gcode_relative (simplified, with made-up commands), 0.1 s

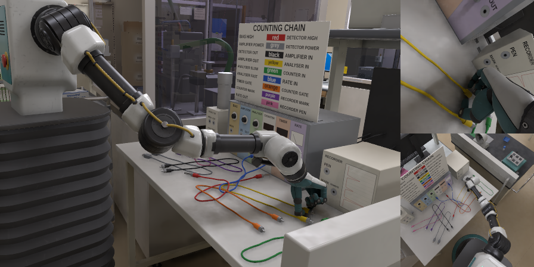R 521 -583 798, 2 -25 -97, 100 10 -1, 16, tips 17 25 107, 17 69 108, 6 44 75, -10 40 66, -21 39 59. Base. Camera -262 -1063 1266, 60 75 -27, 79 -62 3

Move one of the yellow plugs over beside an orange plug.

G91 G1 X-0.1 Y0.5 Z-0.1 A0.0 B0.0 C0.0 S15.9
